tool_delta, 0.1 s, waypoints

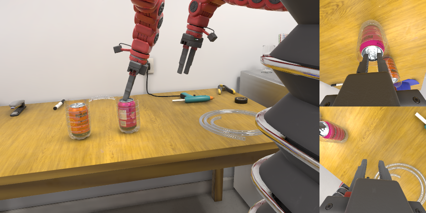R 86 182 1021, -28 96 3, 72 19 67, 27. L -131 254 937, -36 93 3, -10 0 -100, 19. Camera 391, -1 30 95, 100 3 0

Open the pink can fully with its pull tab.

R501496501500501498500 L497500493498510474500
